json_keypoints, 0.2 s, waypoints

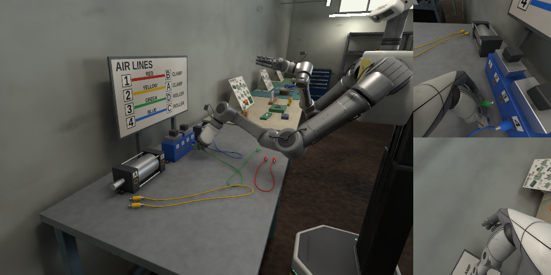R 590 -162 456, 74 65 17, 66 -75 3, 104, tips 9 -10 133, 25 112 135, 7 113 135, -11 113 131. L 798 268 44, 57 -30 -77, 1 -93 37, 2, tips 18 -38 122, 19 -62 123, 7 -49 67, -11 -47 60. Base. Camera 308 1232 490, 39 -86 -35, -91 -42 1
{"right": {"points": [501.4, -240.6, 435.8, 549.3, -115.8, 454.5, 630.6, -208.9, 458.3], "thumb": [8.8, -9.9, 133.1], "index": [24.9, 112.3, 134.9], "middle": [6.5, 112.7, 135.3], "ring": [-11.4, 113.1, 131.3]}, "left": {"points": [730.0, 304.3, 135.5, 798.3, 258.2, 47.6, 798.2, 278.4, 39.6], "thumb": [17.6, -37.7, 122.1], "index": [18.8, -62.4, 123.5], "middle": [6.9, -49.0, 67.2], "ring": [-10.8, -47.0, 60.1]}, "base": [0.0, 0.0, 0.000]}

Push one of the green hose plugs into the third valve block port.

{"right": {"points": [501.3, -240.7, 435.8, 549.1, -115.9, 454.5, 630.5, -209.0, 458.4], "index": [24.9, 112.2, 134.9], "ring": [-11.4, 113.0, 131.4]}, "left": {"points": [729.6, 304.2, 134.4, 798.0, 258.0, 46.7, 797.8, 276.8, 39.0], "thumb": [18.7, -50.1, 117.4], "index": [21.0, -49.8, 117.7], "middle": [6.9, -48.7, 66.5], "ring": [-10.8, -47.0, 60.3]}, "base": [-0.3, 0.0, 0.000]}
